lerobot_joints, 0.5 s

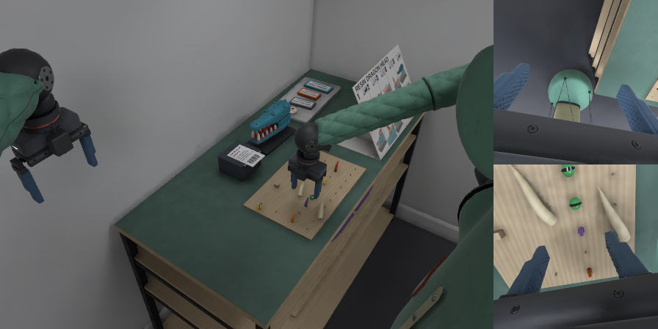R joints 56 77 -83 114 71 -69 -50, 589 -498 77, 0 0 -100, -100 0 0, 70. L joints 101 37 -88 100 100 -97 63, 783 115 499, 0 0 -100, 0 -100 0, 110. Torso joints 770. Base. Camera 153 374 1007, 46 -61 -65, -81 -58 -4
{"right_j1.pos": 56.3, "right_j2.pos": 77.4, "right_j3.pos": -83.1, "right_j4.pos": 114.1, "right_j5.pos": 71.5, "right_j6.pos": -69.2, "right_j7.pos": -50.3, "right_grip.pos": 64, "left_j1.pos": 100.7, "left_j2.pos": 37.5, "left_j3.pos": -87.8, "left_j4.pos": 99.6, "left_j5.pos": 99.6, "left_j6.pos": -97.0, "left_j7.pos": 62.9, "left_grip.pos": 100, "t1.pos": 769.6, "forward.pos": 0.0, "left.pos": 0.0, "turn_left.pos": 0.0}

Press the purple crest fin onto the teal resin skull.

{"right_j1.pos": 54.9, "right_j2.pos": 76.9, "right_j3.pos": -83.7, "right_j4.pos": 114.4, "right_j5.pos": 69.8, "right_j6.pos": -67.9, "right_j7.pos": -49.3, "right_grip.pos": 64, "left_j1.pos": 100.7, "left_j2.pos": 37.5, "left_j3.pos": -87.7, "left_j4.pos": 99.7, "left_j5.pos": 99.6, "left_j6.pos": -97.0, "left_j7.pos": 63.0, "left_grip.pos": 100, "t1.pos": 769.6, "forward.pos": 0.0, "left.pos": 0.0, "turn_left.pos": 0.0}
